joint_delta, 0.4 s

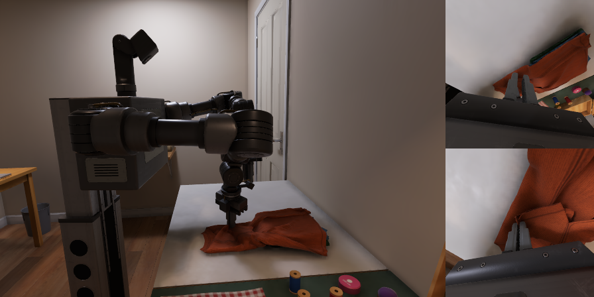R joints 90 8 -111 113 -59 -10 -37, 398 -13 36, -2 20 -98, 76 -64 -14, 3. L joints 102 27 -101 116 -67 6 51, 471 107 162, 3 -24 -97, 77 -61 17, 11. Torso joints 722. Base. Camera 403 -848 468, -3 98 -18, 100 3 -2

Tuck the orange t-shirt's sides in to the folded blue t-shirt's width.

R498499499498501498498497 L498504501501503498497500 B500500500
